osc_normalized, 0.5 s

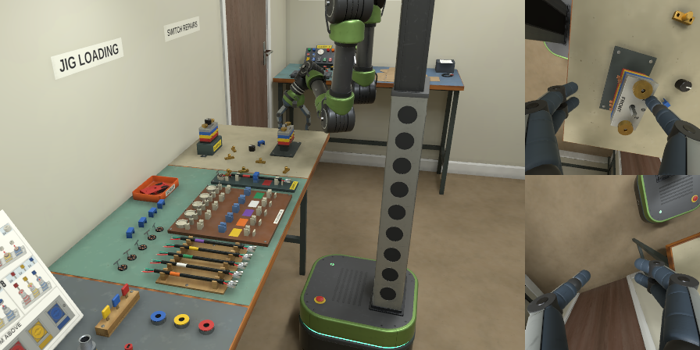R 169 -569 178, 0 0 -100, 25 97 0, 62, tips 0 -40 145, 12 39 146, -12 39 147. L 335 -106 116, 0 0 -100, 98 22 0, 95, tips 0 56 146, 12 -56 147, -12 -55 147. Base. Camera -155 1704 743, 30 -86 -41, -95 -32 -2

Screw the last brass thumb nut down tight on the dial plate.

[0.002, 0.003, 0.001, 0.000, 0.000, 0.000, 0.00, 0.000, 0.000, 0.000, 0.000, 0.000, 0.000, 0.000, 0.000, 0.000, 0.034, 0.051, -0.002, 0.000, 0.000, 0.000, -0.52, 0.000, 0.007, -0.001, 0.000, 0.000, 0.000, 0.000, 0.000, 0.000, 0.000, 0.000, 0.000]
